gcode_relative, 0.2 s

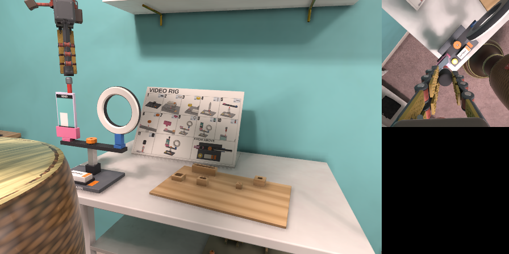R 498 182 1140, 0 -1 -100, -73 -68 0, 25. Camera -148 -388 1142, 94 27 -22, 28 -96 3

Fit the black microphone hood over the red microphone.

G91 G1 X0.5 Y-0.1 Z-4.2 A0.0 B0.0 C0.0 S13.2
